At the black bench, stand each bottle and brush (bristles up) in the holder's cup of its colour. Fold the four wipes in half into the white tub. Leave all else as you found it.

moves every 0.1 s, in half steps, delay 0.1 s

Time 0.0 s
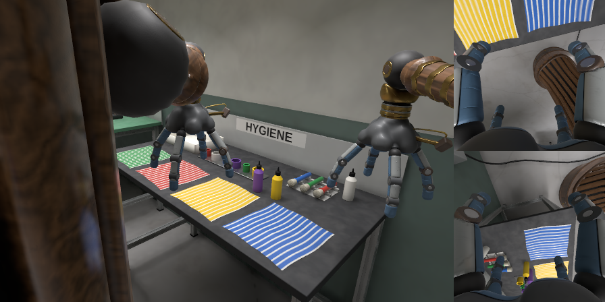C519 R599574405500600500403500525195t500390679i609500679m500609679r391500679e589507301 L480571426500600500597500475195t500610679i610500679m500390679r390500679e478500322

R497498499 L497498499
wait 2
L500500500500502500500
L501500502501504497500
L502500503501504497500
L503500505501506497500
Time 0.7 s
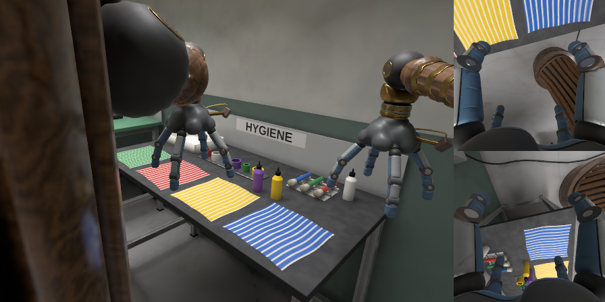C519 R599574405500600500403500525195t500390679i609500679m500609679r391500679e589507301 L480572426501600500596499474195t500610679i610500679m500390679r390500679e478500322

L504500507501508497500
L505502509500508496500
L507502508500510496500
L508500510502512495500
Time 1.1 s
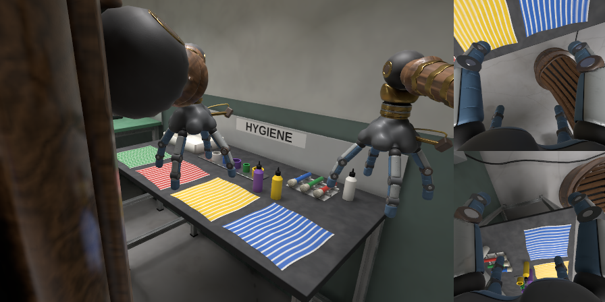C519 R599574405500600500403500525195t500390679i609500679m500609679r391500679e589507301 L482572428503600500595497468195t500610679i610500679m500390679r390500679e478501324

L510500510502512495500
L511502512502514495500
L510504515502516495500
L510502515501516493500
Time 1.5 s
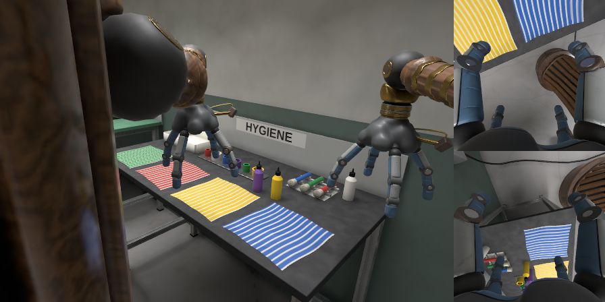C519 R599574405500600500403500525195t500390679i609500679m500609679r391500679e589507301 L484573431506600500591495459195t500610679i610500679m500390679r390500679e477502326

L511502517502516492500
L514504517502518492500
L514504517502520492500
L514502517502522492500
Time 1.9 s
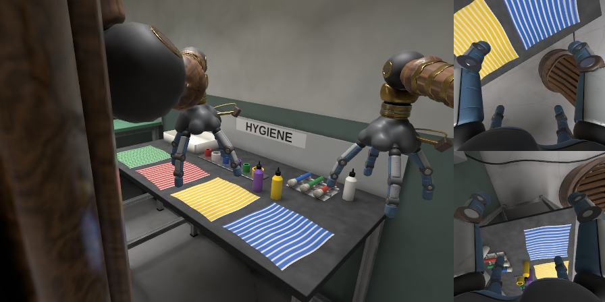C519 R599574405500600500403500525195t500390679i609500679m500609679r391500679e589507301 L489574435512599500584490446195t500610679i610500679m500390679r390500679e476503330

L514504517504522491500e499502523
L514504517504524491500
L515504519504524491500
L513506520504526491500
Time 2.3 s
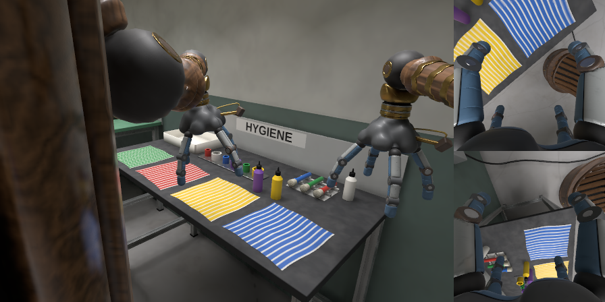C519 R599574405500600500403500525195t500390679i609500679m500609679r391500679e589507301 L493575440517598499572487432195t500610679i610500679m500390679r390500679e475505335

L515504519505528488500
L515506519505528488500
L515506519505528488500
L514506517505530488500
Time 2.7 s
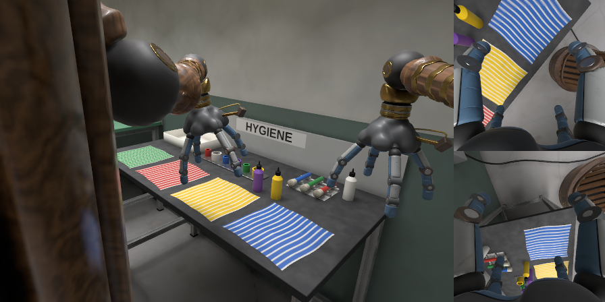C519 R599574405500600500403500525195t500390679i609500679m500609679r391500679e589507301 L497576444524597498554484417195t500610679i610500679m500390679r390500679e473507341

L512508518507530487500
L512510518508530486500
L511508517508532486500
L509508516508534486500
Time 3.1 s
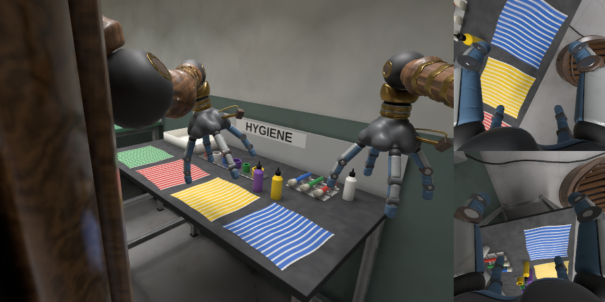C519 R599574405500600500403500525195t500390679i609500679m500609679r391500679e589507301 L501578448532595496531485406195t500610679i610500679m500390679r390500679e469510347

L508510514508534486500
L508512514508534486500
L507512512510534485500
L504512511510534485500
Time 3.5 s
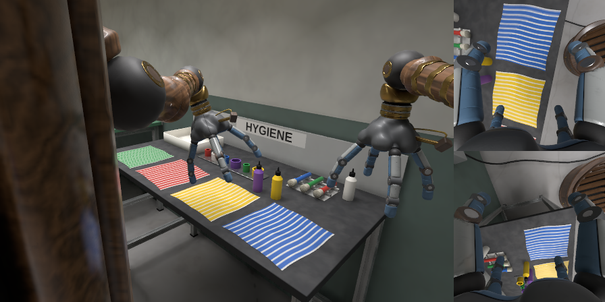C519 R599574405500600500403500525195t500390679i609500679m500609679r391500679e589507301 L504581452540591491504489401195t500610679i610500679m500390679r390500679e465512353

L503512510511536483500
L500514509511536483500
L496516509512536484500
L491516509514538483500
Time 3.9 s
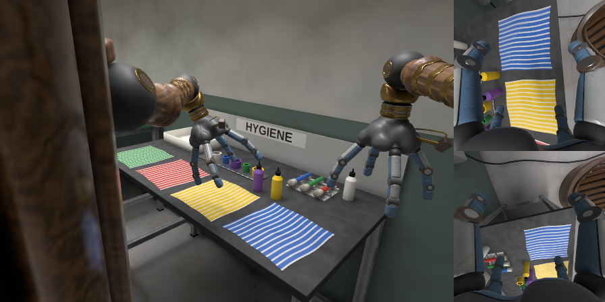C519 R599574405500600500403500525195t500390679i609500679m500609679r391500679e589507301 L505584454546588487479497402195t500610679i610500679m500390679r390500679e460515359

L485518510516538484500e459518530
L476518511517536486500e449524528
L468518513518530492500e449524524
L464514513518522499500e452522517
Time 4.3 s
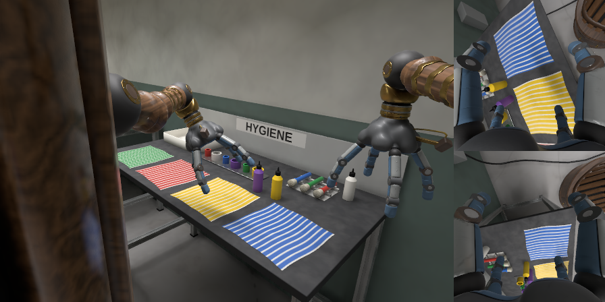C519 R599574405500600500403500525195t500390679i609500679m500609679r391500679e589507301 L502588457551584482449513415195t500610679i610500679m500390679r390500679e452519366

L464508513515514506500e456520511
R498498497 L464504513513506511500e458518507
L467500511513500516500e460518502
L472496507511498517500e461516496
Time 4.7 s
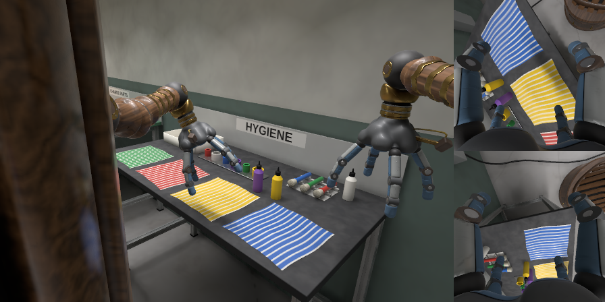C519 R599574405500600500403500525195t500390679i609500679m500609679r391500679e589507301 L494591460544589487440519422195t500610679i610500679m500390679r390500679e441524367

L479496503511496517500e463516495
L487494501512496514500e465514494
L496492493510498510500e468512495
L507490487508500507500e473508497
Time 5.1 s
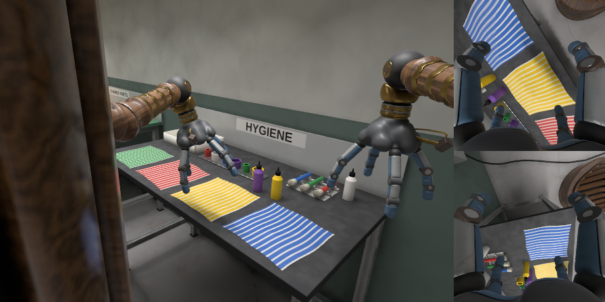C519 R599574405500600500403500525195t500390679i609500679m500609679r391500679e589508301 L490590462534594496440518422195t500610679i610500679m500390679r390500679e432528366

L520488482e479506500
L530486479502502499500e485504506
L537484475500502496500e487502510
L543482474497502495500e492498514
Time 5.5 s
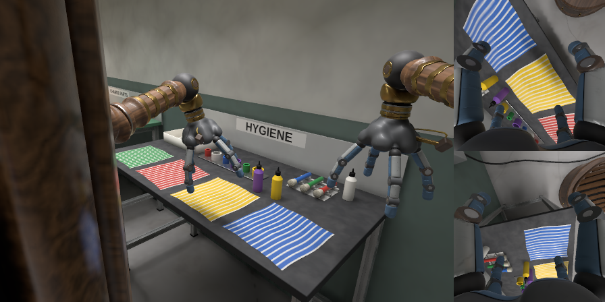C519 R599574405500600500403500525195t500390679i609500679m500609679r391500679e589508301 L495588458531595499439520423195t500610679i610500679m500390679r390500679e426530365

L546482472494504494500e496496518
L545480470493504492500e498496522
L544480469491504491500e498494522
L542482468491506491500e497494523
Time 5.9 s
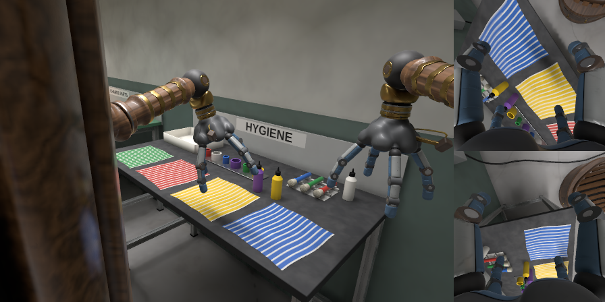C519 R599574405500600500403500525195t500390679i609500679m500609679r391500679e589507301 L506584451535593495438519424195t500610679i610500679m500390679r390500679e424530368

L538486465490506494500e497494523
L533488461488504495500e494494522
L528490459489504497500e491496521
L524494457489506497500e491496521
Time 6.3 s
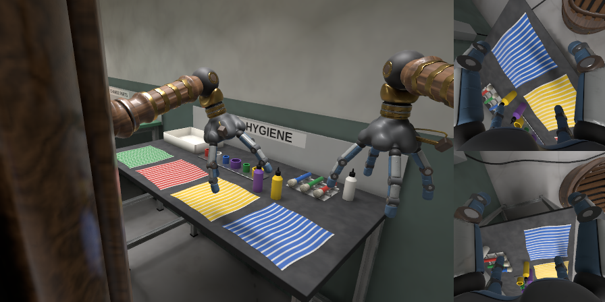C519 R599574405500600500403500525195t500390679i609500679m500609679r391500679e589507301 L515581443538591486436515425195t500610679i610500679m500390679r390500679e423529372

L520496454487506498500e491496521
L515498453486504499500e490494519
L509502451487504501500e488496520
L507504450487506501500e487496521
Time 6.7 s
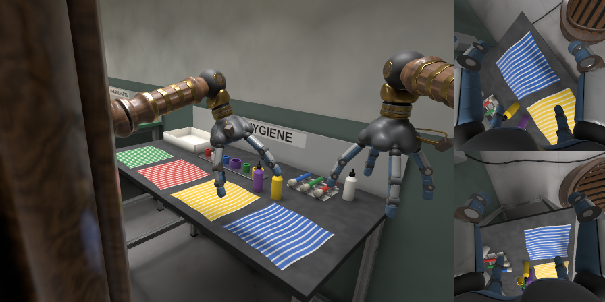C519 R599574405500600500403500525195t500390679i609500679m500609679r391500679e589507301 L520581433538590477433509426195t500610679i610500679m500390679r390500679e420528375

L502504453488504502500e487494521
L497500463488502502500e486494524
L494492476490502503500e484492529
L490484494494500501500e482490533
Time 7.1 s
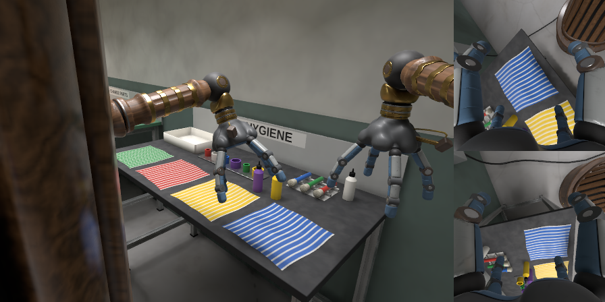C519 R599574405500600500403500525195t500390679i609500679m500609679r391500679e589507301 L520581424535588469432502427195t500610679i610500679m500390679r390500679e416528378

L485476515498496501500e478488535
L482470533502494499500e476488539
L479464544505492497500e474486540
L475458553508492498500e470484542
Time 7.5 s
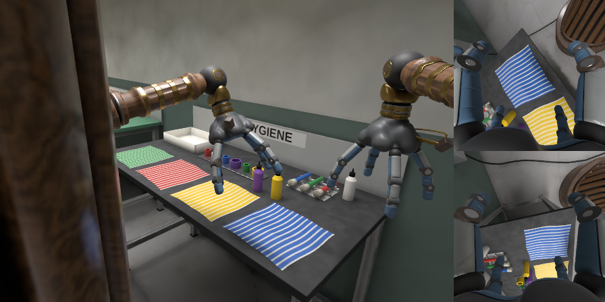C519 R599574405500600500403500525195t500390679i609500679m500609679r391500679e589508301 L517576428536588470434501425195t500610679i610500679m500390679r390500679e411526385

L470458558511492499500e469482543
L467456560511492499500e466480542
L461456558511490499500e462480539
L459458557511490499500e459480537
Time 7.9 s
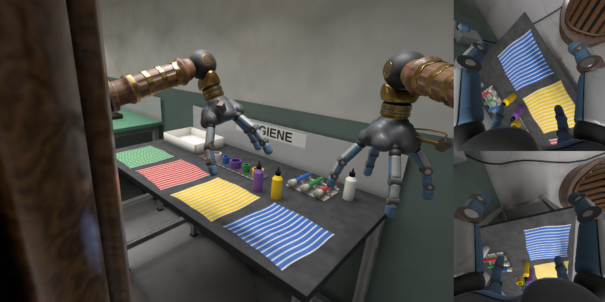C519 R599574405500600500403500525195t500390679i609500679m500609679r391500679e589507301 L511567442538590479439508421195t500610679i610500679m500390679r390500679e404523392

L454462553511492499500e457480533
L449466549511492499500e454480532
L448468543510490501500e452480529
L446472539508490502500e451480527
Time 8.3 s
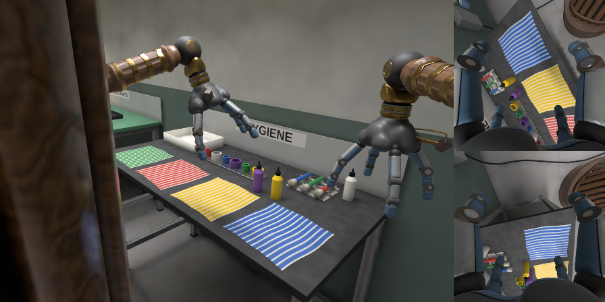C519 R599574405500600500403500525195t500390679i609500679m500609679r391500679e589507301 L501559454540591490445515417195t500610679i610500679m500390679r390500679e393520399

L444474536508492502500e450478525
L441478530508492502500e448478522
L439480527505492502500e448478518
L437484523504492503500e447478516
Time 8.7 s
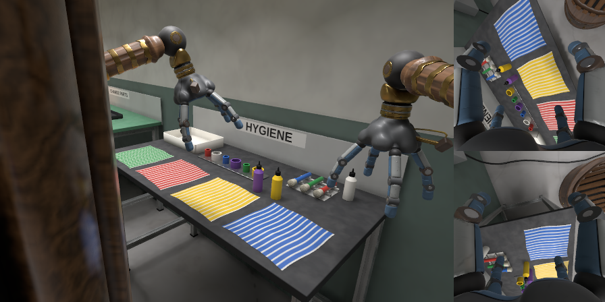C519 R599574405500600500403500525195t500390679i609500679m500609679r391500679e589507300 L489554462539592499451519415195t500610679i610500679m500390679r390500679e382516403

L436488517505494504500e447478511
L434492514505494504500e445478508
L435492511505492504500e446478505
L433496507503492505500e446478502
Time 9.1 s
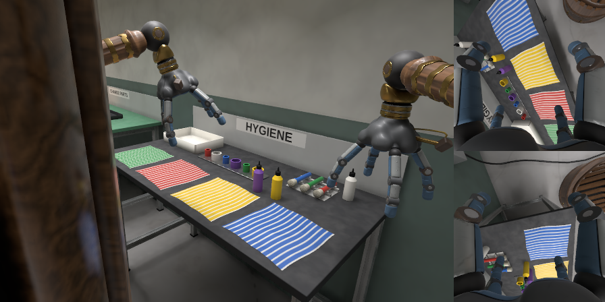C519 R599574405500600500403500525195t500390679i609500679m500609679r391500679e589507300 L476552466536593504455521413195t500610679i610500679m500390679r390500679e369512404

L433500503501494506500e447480500
L434502500501496506500e448480497
L433506498501498506500e449480494
L430510498501500506500e449482490
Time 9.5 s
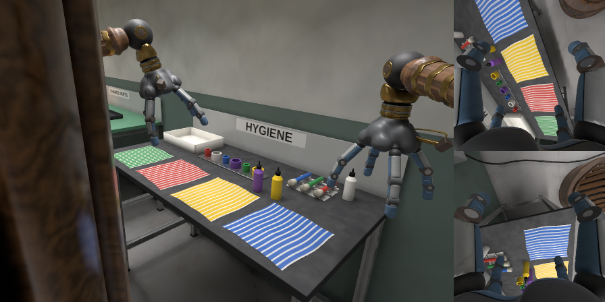C519 R599574405500600500403500525195t500390679i609500679m500609679r391500679e589507300 L461552467532594508459522412195t500610679i610500679m500390679r390500679e357508402

L428514494501500506500e451484486
L428516494502502508500e454484482
L429518491502504508500e456484483
L427520492503506510500e457486480
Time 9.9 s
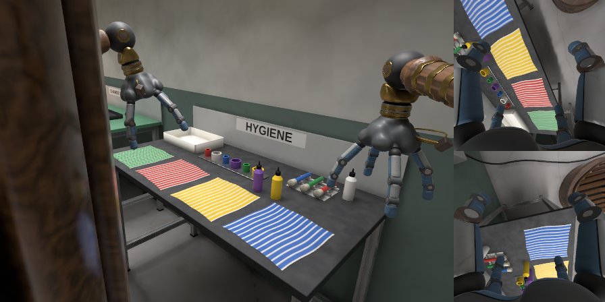C519 R599573405500600500403500525195t500390679i609500679m500609679r391500679e589507301 L446556466528596510457521413195t500610679i610500679m500390679r390500679e345505398

L427522492503508510500e461488478
L430524489502510508500
L430524489500510509500
L430524486501512511500
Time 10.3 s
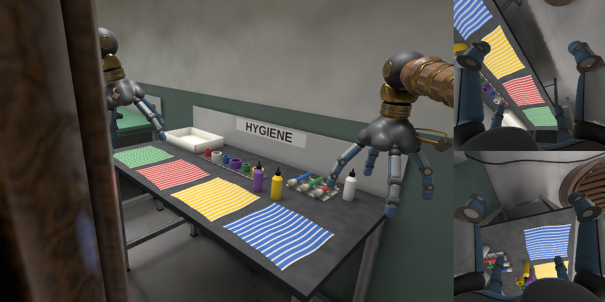C519 R599574405500600500403500525195t500390679i609500679m500609679r391500679e589508301 L430561465522597510450521416195t500610679i610500679m500390679r390500679e335502391

L432526485501512511500
L432526485500512509500e473494472
L435524481500512509500e476496470
L438524479500512509500e477494471
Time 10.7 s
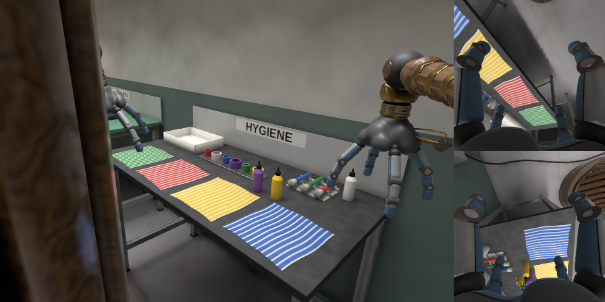C519 R599574405500600500403500525195t500390679i609500679m500609679r391500679e589508301 L415567462517598510441518421195t500610679i610500679m500390679r390500679e328500385

L441522480500512509500e478492473
L440522478499512507500e480494472
L443522477498512508500e480494472
L445520476498510508500e482494476
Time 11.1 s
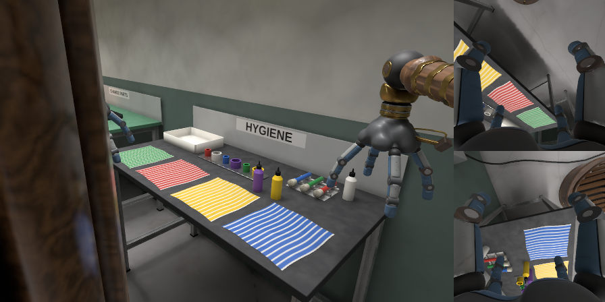C519 R599574405500600500403500525195t500390679i609500679m500609679r391500679e589507301 L402572457512599509432514428195t500610679i610500679m500390679r390500679e322499377

L450520475498510505500e482494476
L452518476498510505500e484494475
L456518474498510505500e486496476
L458516473498510505500e489496476
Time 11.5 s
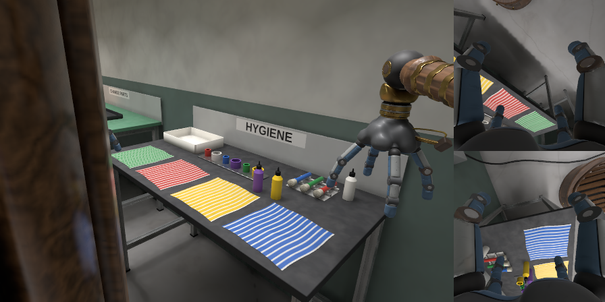C519 R598573405500600500403500525195t500390679i609500679m500609679r391500679e589507301 L392577453508599507427511433195t500610679i610500679m500390679r390500679e317498370

L460516474497510506500e490496478
L461514476497508506500e491496480
L465514474497508504500e490496478
L468514475497508504500e490496478
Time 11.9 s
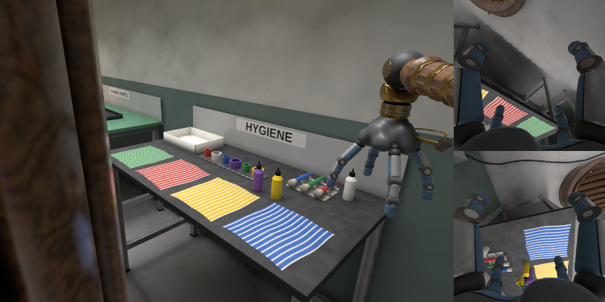C519 R599574405500600500403500525195t500390679i609500679m500609679r391500679e589507301 L382581447504600505421506439195t500610679i610500679m500390679r390500679e314497364

L470512475497506504500e492496482
L471510477497506504500e493498483
L474510478497506504500e493498483
L477510479498506501500e494498485
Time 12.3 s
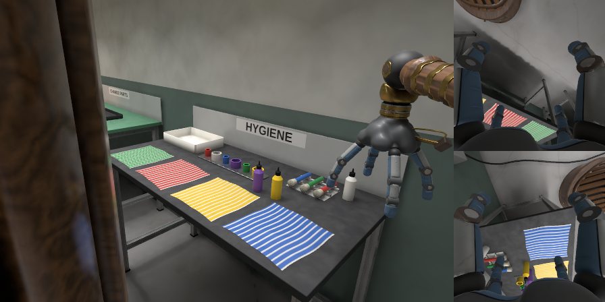C519 R598574405500600500403500525195t500390679i609500679m500609679r391500679e589507301 L375584442502600503418503443195t500610679i610500679m500390679r390500679e312496358

L479508482498504501500e497498486
L480506481497504502500e498498488
L483506482498504501500e497498490
L484506484499504503500e497498490
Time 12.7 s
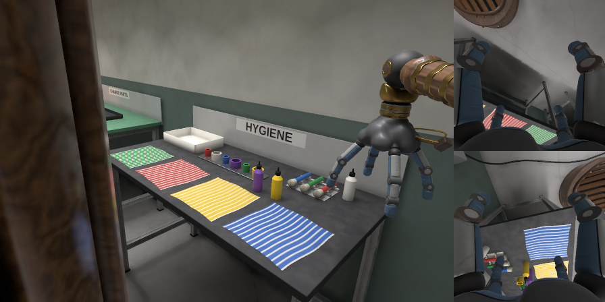C519 R598573405500600500403500525195t500390679i609500679m500609679r391500679e589507301 L371586438501600501416502446195t500610679i610500679m500390679r390500679e311495354

L488506486499504503500e499500494
L491504489e500500496
L491502491498502501500e498500497
L492502490
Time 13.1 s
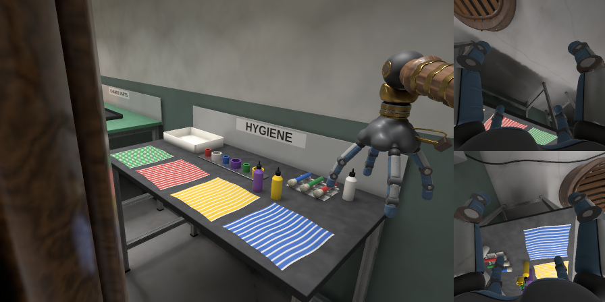C519 R598573405500600500403500525195t500390679i609500679m500609679r391500679e589507301 L368587436500600501415500448195t500610679i610500679m500390679r390500679e310495351

L493502492
L497500495500502500500
hold
hold
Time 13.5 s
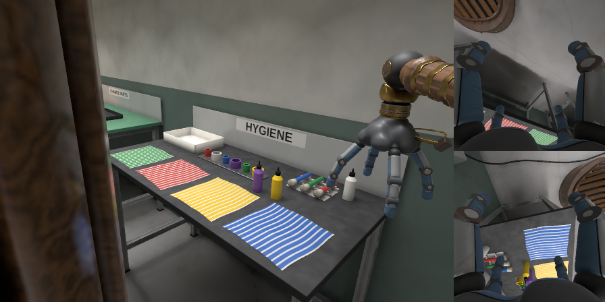C519 R598573405500600500403500525195t500390679i609500679m500609679r391500679e589507301 L367587435500600500414500449195t500610679i610500679m500390679r390500679e310494351

hold
hold
hold
L498498497
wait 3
B501501499
